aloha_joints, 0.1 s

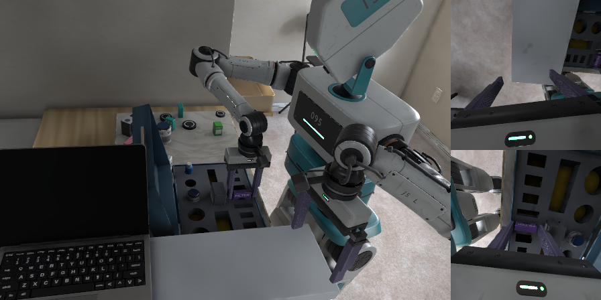R joints 97 26 -100 126 -88 81 22, 304 -61 936, 0 1 -100, 98 -22 0, 67. L joints 128 68 -96 114 116 -111 50, 350 320 1147, 0 0 -100, 0 -100 0, 128. Torso joints 384. Base. Camera 770 664 1749, -38 -70 -61, -91 40 10
[2.239, 1.183, -1.673, 1.983, 2.027, -1.935, 0.872, 1.00, 1.698, 0.447, -1.740, 2.205, -1.544, 1.405, 0.392, 0.52, 0.384, 0.000, 0.000, 0.000]

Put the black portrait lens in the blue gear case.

[2.240, 1.184, -1.673, 1.984, 2.027, -1.935, 0.873, 1.00, 1.714, 0.455, -1.722, 2.210, -1.519, 1.418, 0.387, 0.56, 0.384, 0.000, 0.000, 0.000]
